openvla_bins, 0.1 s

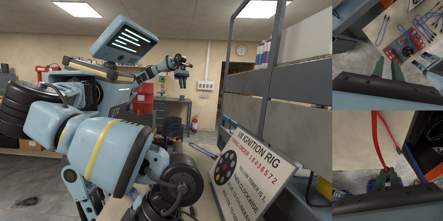R -87 290 285, -54 84 2, 23 17 -96, 13. L 124 -173 1185, 10 99 -6, -81 5 -58, 21. Base. Camera 455, 5 -99 -16

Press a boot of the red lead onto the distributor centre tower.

132 118 128 133 125 114 1 128 128 128 128 128 128 49 128 128 128
